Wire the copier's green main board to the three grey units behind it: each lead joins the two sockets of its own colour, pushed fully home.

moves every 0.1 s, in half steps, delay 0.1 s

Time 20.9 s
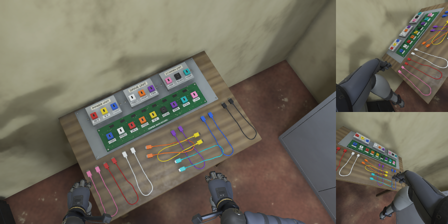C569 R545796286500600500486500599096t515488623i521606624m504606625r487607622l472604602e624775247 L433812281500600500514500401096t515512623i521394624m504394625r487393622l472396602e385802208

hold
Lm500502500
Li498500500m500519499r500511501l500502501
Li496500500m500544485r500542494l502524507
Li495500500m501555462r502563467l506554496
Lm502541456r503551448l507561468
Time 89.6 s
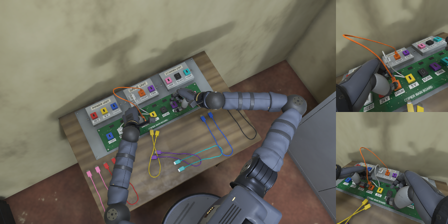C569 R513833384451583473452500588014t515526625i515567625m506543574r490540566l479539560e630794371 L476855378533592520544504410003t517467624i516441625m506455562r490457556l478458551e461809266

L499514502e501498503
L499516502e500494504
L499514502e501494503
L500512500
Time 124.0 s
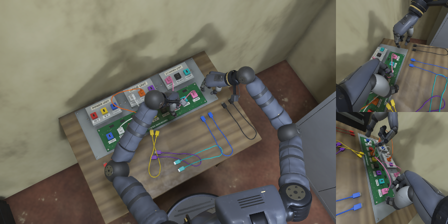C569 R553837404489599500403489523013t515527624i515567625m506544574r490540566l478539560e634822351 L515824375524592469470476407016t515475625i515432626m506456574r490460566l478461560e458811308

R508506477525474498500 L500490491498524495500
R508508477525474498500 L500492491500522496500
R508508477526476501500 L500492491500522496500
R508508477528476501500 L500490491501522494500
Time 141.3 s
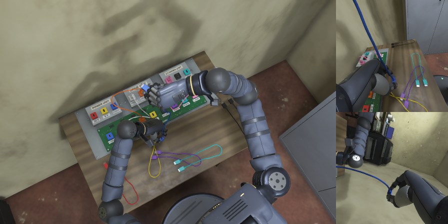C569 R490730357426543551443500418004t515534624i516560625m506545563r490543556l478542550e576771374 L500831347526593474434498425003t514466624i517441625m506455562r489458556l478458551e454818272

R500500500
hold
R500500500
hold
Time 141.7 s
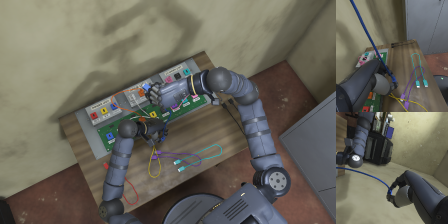C569 R490730357426543551443500418004t515534624i516560625m506545563r490543556l478542550e577771374 L501832347526593474434498425003t518466624i517441625m506455562r489458556l478458551e454818272

hold
Lt503466484i506533483
Rt501515495
R497502501498500499500 L498500499
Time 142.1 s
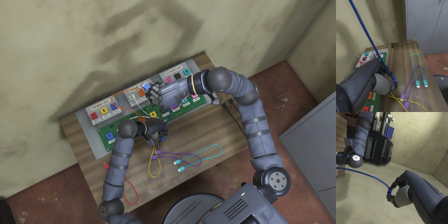C569 R490730357426543551443500418004t515534624i516560625m506545563r490543556l478542550e577771374 L501832347526593474434498425003t519466624i516441625m506455562r489458556l478458551e454818272

R497506503495502498500 L496500498498498499500
R490514507486506496500 L493500497496494498500t501467484i507534482
R484524512479508493500 L486502496494490499500
R477532516474510490500 L483502494492488499500
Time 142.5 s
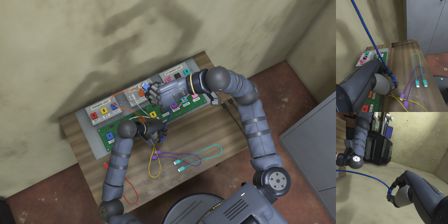C569 R489732358427547551441497419004t514534624i516560625m506545563r490543556l478542550e576772374 L500832347527593473435497424003t519465624i516440625m506455562r489458556l478458551e454818272

R474536519472514490500 L481502494490488498500
R474538519470516489500 L479502493490486498500
R476536520470516489500 L479500493492484499500
R476536520470516489500 L479500493492486499500
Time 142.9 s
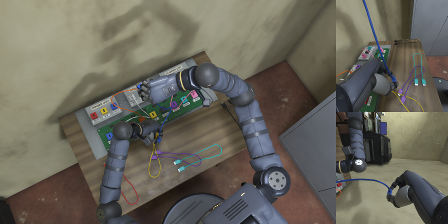C569 R484740362437563545433485427004t514534624i516560625m506545563r490543556l478542550e574775374 L496832345531590470443492418003t518465624i516440625m506455562r489458556l478458551e452818270

R474538519471518491500 L479502493492486499500
R473540521471520491500 L479502493492484499500
R475538522472522490500 L479502493494484499500t500468484i507534481
R476538520474522490500 L479500493494484499500
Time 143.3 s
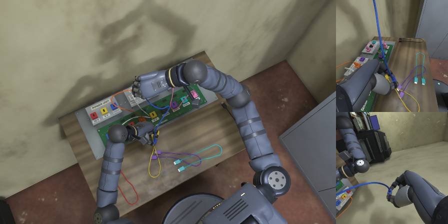C569 R479750366448577537422475442004t514534624i516560625m506545563r490543556l478542550e571777373 L492832344536588468453488413003t518465624i516440625m506455562r489458556l478458551e450818266

R474538519474522490500 L479500493494484499500
R473540521473522492500 L479500493496484500500
R475540522475524493500 L479502493496484500500
R476538520475524493500 L479502493496484500500
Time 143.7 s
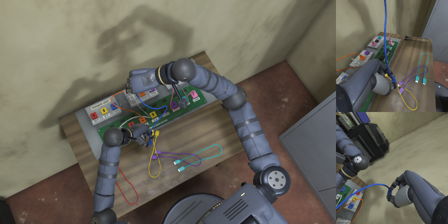C569 R474759371460587528412471462004t514534624i516560625m506545563r490543556l478542550e567780372 L487832342540586469464484408003t514465624i516440625m506455562r489458556l478458551e448818263

R476538520475524493500 L480500491496484500500
R473540521476526494500 L480500491497484501500t507468485
R473540521476528494500 L480502491497482501500
R476540520476528496500 L480502491497482501500
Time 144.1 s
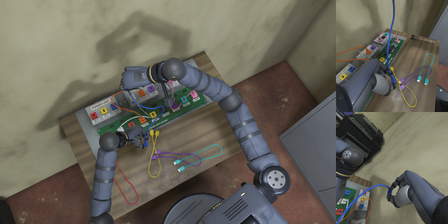C569 R468768375469594517405471485004t514534624i516560625m506545563r490543556l478542550e564782371 L482833340544586472476481405002t512465623i516441625m506455562r489458556l478458551e445819259

R478540521477528497500 L480500491497484501500
R478540521479528497500 L480500491500484500500
R476540520478528499500 L479500493502482501500
R475540522478528499500 L480502491502482501500
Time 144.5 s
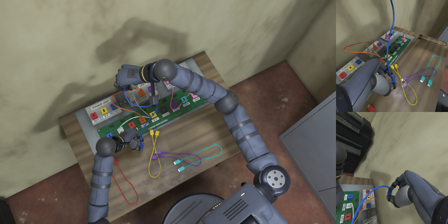C569 R463777379475597505404474511004t514534624i516560625m506545563r490543556l478542550e561785370 L478833339547585477489480403003t513465623i516441625m506455562r489458556l478458551e443819254

R477540523478528499500 L480502491500484500500
R478542521478528501500 L480500491502484501500t508468484
R478542521479530502500e495514496 L480500491504484502500
R478540521481530504500 L480500491504484502500
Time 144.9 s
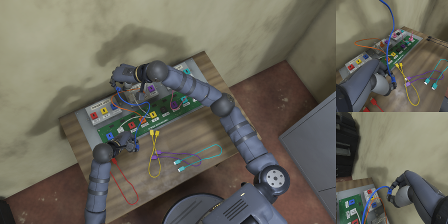C569 R458787383475597494409479536004t514534624i516560625m506545563r490543556l478542550e558789368 L473833337549586485503481402003t513465623i516441625m506455562r489458556l478458551e441820248

R478540519480528506500 L480500491504482500500
R478542519478528505500 L483502490504484500500
R479542522480530506500 L480502491504484500500
R479542522480530506500 L480500491504484500500
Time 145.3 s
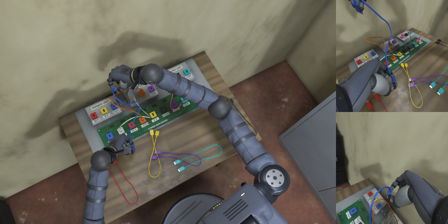C569 R452796388469594484420484558004t514534624i516560625m506545563r490543556l478542550e556793367 L469834335550587494515484402003t514466623i516441625m506455562r489458556l478458551e440822242

R480546520479528508500 L481500489507484499500
R482550516480528511500 L481502489507484499500e494502464
R487562514482528512500 L480502491507484499500
R491574511482526512500 L480502491509486500500
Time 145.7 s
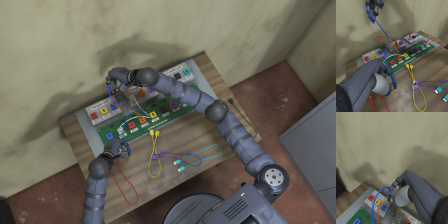C569 R447806392459588477436490576004t514534624i516560625m506545563r490543556l478542550e554799365 L465834334551586504527488405003t515466624i516441625m506455562r489458556l478458551e439823235

R494586508482524512500t503515495 L482502492509486500500
R496592505485520509500 L476500494507484499500
R498592505490514507500 L470502500508486497500
R496590505496506505500e509542489 L455504513510486498500
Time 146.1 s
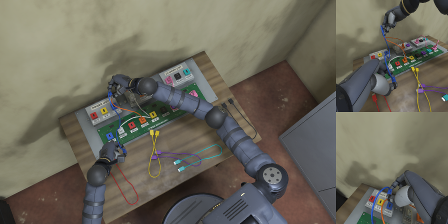C569 R445824394448582474452497588004t515534624i516560625m506545563r490543556l478542550e556812363 L460834332550585515538494408003t515466624i516441625m506455562r489458556l478458551e439824228

R496590505e506534487 L439506528509488500500t507467485
R497580503e501528487 L431506537507490499500
R497566501 L427506540504494500500
R499546502 L439506534502496501500
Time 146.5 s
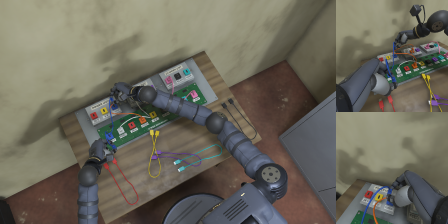C569 R444844394446580474454498589004t515534624i516560625m506545563r490543556l478542550e558820360 L447835338549583525547499412003t517466624i516441625m506455562r489458556l478458551e439824229

R500526500 L458500525
R501510498 L476500514
Lt502467484i507533482
hold
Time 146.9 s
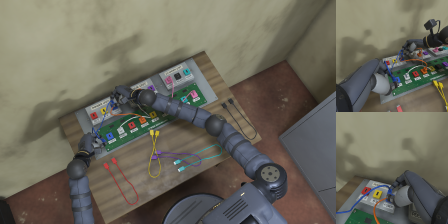C569 R444851395446580474454498589004t515534624i516560625m506545563r490543556l478542550e558822359 L437836344549583527548500412003t519466624i516441625m506455562r489458556l478458551e439823235

R500498500
L500500500t500467484
hold
hold
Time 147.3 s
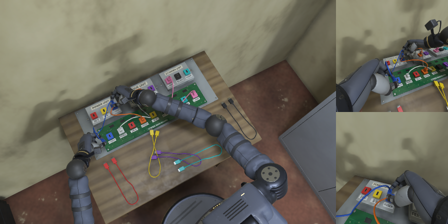C569 R444851395446580474454498589004t515534624i516560625m506545563r490543556l478542550e558822359 L437836344549583527548500412003t519466624i516441625m506455562r489458556l478458551e439823235

R498502505
R495504511498500499500
R497508507
R500512500
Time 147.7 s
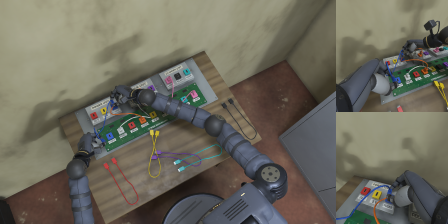C569 R443851396446580474454498589004t515534624i516560625m506545563r490543556l478542550e556822358 L437836344549583527548500412003t518466624i516441625m506455562r489458556l478458551e439823235

R503510493501502498500
R506502487
R508500486 Lt500467484i507534481
R509500484
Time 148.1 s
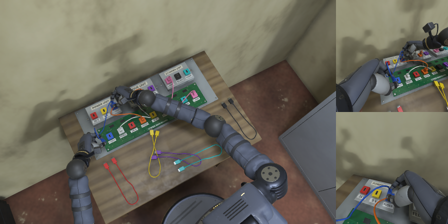C569 R444853395447580474455499589004t515534624i516560625m506545563r490543556l478542550e557823358 L437836344549583527548500412003t518466624i516441625m506455562r489458556l478458551e439823235

R509500484499500497500
R509500484
hold
R500500500
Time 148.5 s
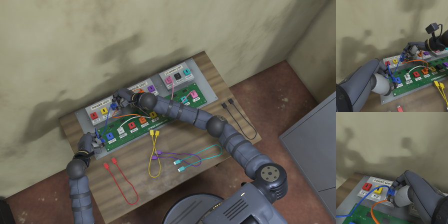C569 R446853391447581474455499589004t515534624i516560625m506545563r490543556l478542550e559825358 L437836344549583527548500412003t516466624i516441625m506455562r489458556l478458551e439823235

R494498508
R492498514501500498500
R491498516
R492496514
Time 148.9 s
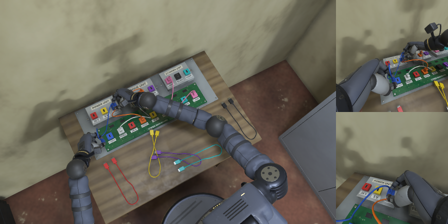C569 R445853393448581474455500589004t515534624i516560625m506545563r490543556l478542550e558824358 L437836344549583527548500412003t514466624i516441625m506455562r489458556l478458551e439823235

R496498509500500500500
hold
hold
hold
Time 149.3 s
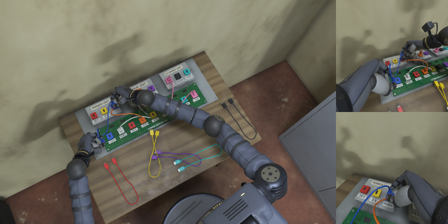C569 R444853395448582474455500589004t515534624i516560625m506545563r490543556l478542550e556822358 L437836344549583527548500412003t513466624i516441625m506455562r489458556l478458551e439823235

Lt507468485
hold
hold
hold
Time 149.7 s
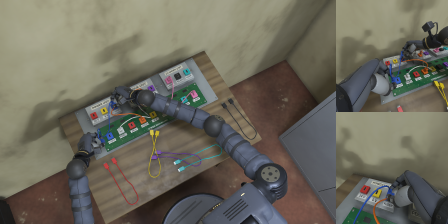C569 R444853395448582474455500589004t515534624i516560625m506545563r490543556l478542550e556822358 L437836344549583527548500412003t513466624i516441625m506455562r489458556l478458551e439823235

R502504501
R503506499
R503510499498500499500
R502512501499498497500
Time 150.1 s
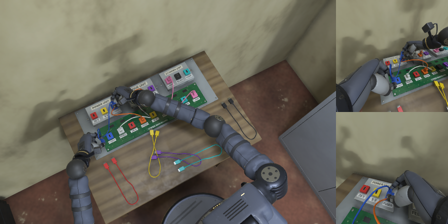C569 R444853395448582474455500589004t515534624i516560625m506545563r490543556l478542550e556822358 L437836344549583527548500412003t513466624i516441625m506455562r489458556l478458551e439823235

R503514499 Lt508467484
R501514498t502520493i504481493
R500514500t502523491i504478491
Rt502526489i504475489
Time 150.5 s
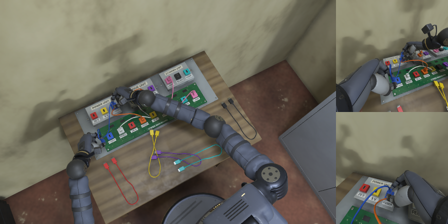C569 R444854395449582473454500589004t516534624i516560625m506545563r490543556l478542550e556822358 L437836344548583527548500412003t514466624i516441625m506455562r489458556l478458551e439823235

Rt503529487i504471486
Rt504532485i506469484
Rt504534484i507467483
hold
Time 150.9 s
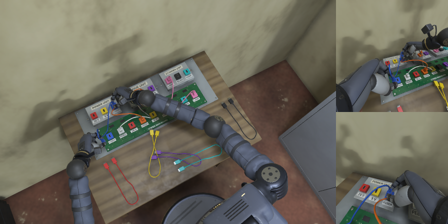C569 R444854395449582473454500589003t516535624i516560625m506545562r490543556l478542550e556822358 L437836344548583527548500412003t516466624i516441625m506455562r489458556l478458551e439823235

Rt504534483
hold
hold
R503518499499500497500
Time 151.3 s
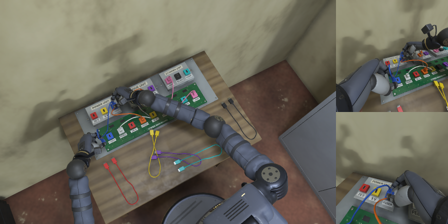C569 R444854395449582473454500589002t516535624i516560625m506545562r490543556l478542550e556822357 L437836344548583527548500412003t516466624i516441625m506455562r489458556l478458551e439823235

R503522497
R503528497500500496500
R503532497
R502534496498500495500 Lt504467484
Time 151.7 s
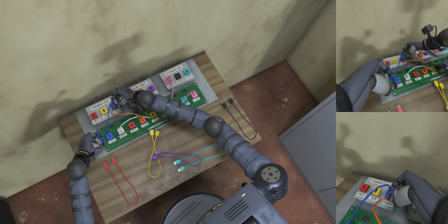C569 R445855395449582474454500589002t516536624i516561625m506545562r490543556l478542550e556823357 L437836343548583527548500412003t517466624i516441625m506455562r489458556l478458551e439823235

R501538498
R501538498
hold
hold
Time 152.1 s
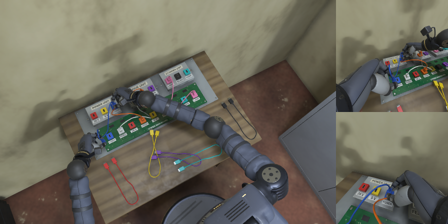C569 R444855395449582474454499589002t517536623i516561625m506545562r490543556l478542550e555823357 L437836343548583527548501412003t516466624i516441625m506455562r489458556l478458551e439823235

R503536497
hold
hold
R502538496498500495500
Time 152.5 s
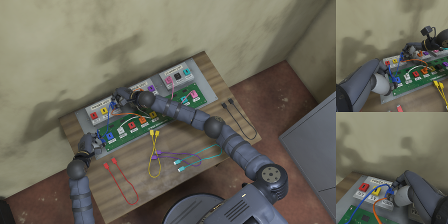C569 R444856395449582474454499589002t517536623i516561625m506545562r490543556l478542550e556823357 L437836343548583527548500412003t516466624i516441625m506455562r489458556l478458551e439823235

R502542496499498493500
R502538496
R503540497498498495500
hold
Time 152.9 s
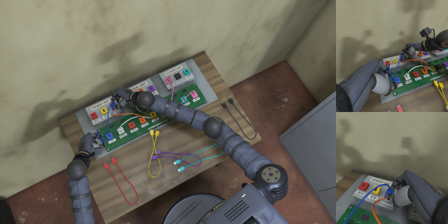C569 R444857394450583475453499588002t517536623i516561625m506545562r490543556l478542550e555823357 L437836343548583527548501412003t516466624i516441625m506455562r489458556l478458551e439823235

hold
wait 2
Lt503467484
hold
hold
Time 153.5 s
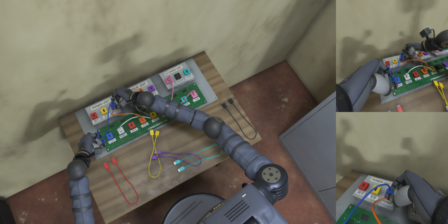C569 R444857394450583475453498588002t517536623i516561625m506545562r490543556l478542550e555823357 L437835343548583527548501412003t516466624i516441625m506455562r489458556l478458551e439823235

hold
R501522498t502529486i506468485m500500501r500500501l500500501
R500508500t500515494i503482493m500498503r500498503
R498506499t498497500i500499499m500498509r500499505l501498505 L498502504499500502500
